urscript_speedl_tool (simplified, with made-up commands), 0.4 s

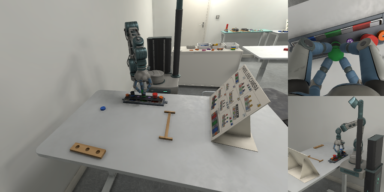R -37 476 869, 0 100 0, 28 0 -96, 31, tips 0 -25 156, 25 0 156, 0 25 156, -25 0 156. Base. Camera 568, -3 52 86, 100 7 0

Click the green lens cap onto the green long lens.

speedl(in_tool([0.000, 0.000, 0.031, 0.00, 0.00, 0.00]), a=5)
rq_move(231)
set_thumb([0.000, -0.003, 0.003])
set_index([0.000, 0.000, 0.000])
set_middle([0.000, -0.003, -0.002])
set_ring([-0.001, 0.003, 0.003])
set_base([0.000, 0.000, 0.000])
